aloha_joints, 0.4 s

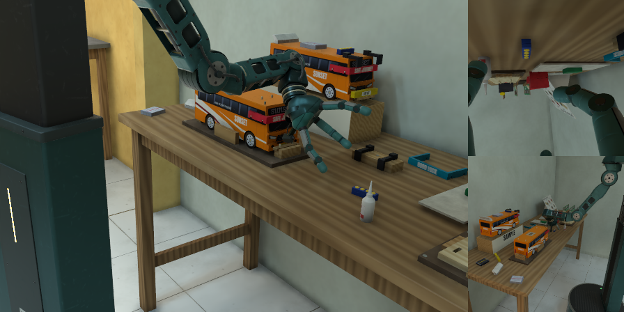R joints 11 27 67 -43 -113 25, 486 -277 106, 10 -87 -48, 83 -19 52, 117, tips 0 -85 152, 17 10 152, -83 48 146. Torso joints 725. Base. Camera -534 -737 481, 74 57 -36, 62 -79 3
[0.200, 0.474, 1.163, -0.743, -1.968, 0.444, 0.79, 0.000, -0.085, 0.152, 0.017, 0.010, 0.152, -0.083, 0.048, 0.146, 0.725, 0.000, 0.000, 0.000]

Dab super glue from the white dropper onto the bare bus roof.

[0.209, 0.384, 1.166, -1.142, -1.947, -0.141, 0.79, 0.000, -0.084, 0.152, 0.017, 0.009, 0.152, -0.083, 0.048, 0.146, 0.725, 0.000, 0.000, 0.000]
